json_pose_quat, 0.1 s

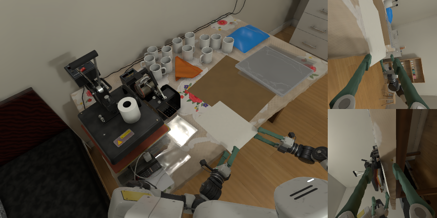R 701 -131 757, 40 92 1, 1 1 -100, 60. L 545 33 799, 89 -40 -21, 0 -46 89, 65. Camera 95 205 1779, 57 19 -80, 17 -98 -11
{"right": {"position": [0.701, -0.131, 0.757], "rotation": [0.695, -0.690, 0.141, -0.146], "gripper": 0.060}, "left": {"position": [0.545, 0.033, 0.799], "rotation": [0.442, 0.729, 0.270, 0.448], "gripper": 0.065}}

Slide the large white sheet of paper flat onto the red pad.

{"right": {"position": [0.708, -0.114, 0.759], "rotation": [0.695, -0.691, 0.139, -0.143], "gripper": 0.028}, "left": {"position": [0.541, 0.030, 0.789], "rotation": [0.466, 0.689, 0.319, 0.454], "gripper": 0.069}}
